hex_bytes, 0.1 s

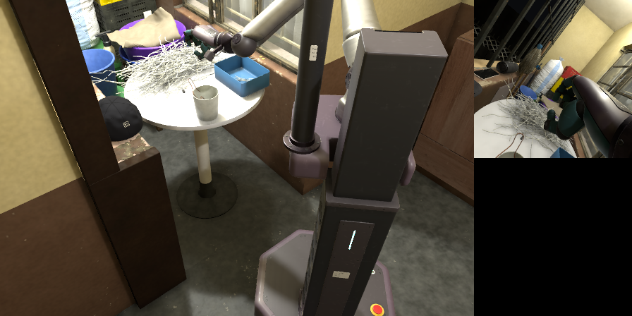R -163 635 1203, -47 77 43, -58 -64 51, 9, tips 17 30 107, 19 65 108, 7 44 73, -10 40 64, -21 39 59. Camera 1629, -1 69 73, 100 2 0

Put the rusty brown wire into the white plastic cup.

8097F88578B982877CD7F80080080080080080080080080080180680D800800800
